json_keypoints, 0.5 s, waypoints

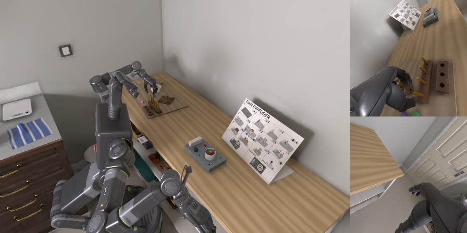R 299 -603 184, 0 0 -100, 70 -72 0, 96, tips 15 -12 123, 21 106 124, 4 106 125, -13 107 122, -28 104 102. L 341 523 115, 1 0 -100, -81 59 0, 37, tips 15 -21 125, 24 -72 126, 6 -73 125, -10 -40 66, -22 -39 60. Base. Camera 90 -1040 1033, 22 78 -59, 96 -28 -1
{"right": {"points": [298.3, -602.6, 303.6, 258.1, -561.2, 183.4, 339.2, -644.1, 183.7], "thumb": [15.0, -12.0, 123.1], "index": [21.1, 105.7, 124.2], "middle": [4.0, 106.3, 125.3], "ring": [-12.5, 106.7, 121.6], "little": [-28.1, 104.4, 102.2]}, "left": {"points": [339.9, 522.7, 235.0, 317.5, 539.7, 114.9, 363.6, 506.1, 115.1], "thumb": [15.3, -20.6, 124.6], "index": [23.6, -72.4, 125.7], "middle": [6.2, -73.1, 125.5], "ring": [-9.7, -40.3, 66.0], "little": [-21.7, -39.2, 59.6]}, "base": [0.0, 0.0, 0.000]}

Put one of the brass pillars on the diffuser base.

{"right": {"points": [298.1, -602.5, 303.6, 258.0, -561.2, 183.4, 339.1, -644.1, 183.8], "thumb": [14.9, -12.0, 123.1]}, "left": {"points": [338.4, 525.4, 199.7, 321.6, 538.4, 79.6, 356.6, 512.8, 79.7], "thumb": [15.3, -28.5, 124.6], "index": [23.6, -63.8, 125.7], "middle": [6.1, -66.0, 125.5], "ring": [-9.8, -40.3, 66.1], "little": [-21.5, -39.2, 59.7]}}
